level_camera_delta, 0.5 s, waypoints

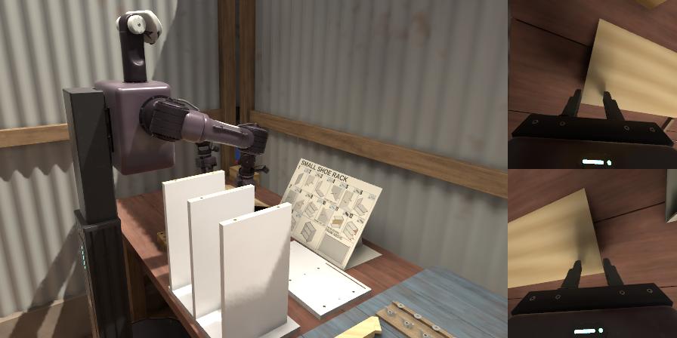R -36 647 1537, -6 99 16, 40 17 -90, 41. L -223 647 1794, 13 98 -11, 73 -17 -66, 41. Base. Camera 711, 0 31 95, 100 -1 0

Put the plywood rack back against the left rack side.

R506410509516500508499 L511410504487500487499 B500500500
